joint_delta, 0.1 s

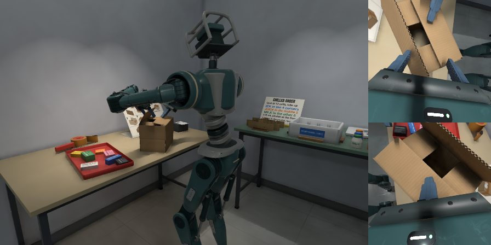R joints 53 44 -56 101 85 -61 -49, 504 -88 219, 21 66 -72, 97 -5 24, 0. L joints 75 37 -75 92 101 -68 137, 493 50 256, -1 -59 -81, -100 4 -2, 90. Torso joints 458. Base. Camera -631 980 552, 64 -73 -24, -75 -66 0

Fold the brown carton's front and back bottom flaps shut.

R498498498495500500496500 L475496487514481520507499 B500500500
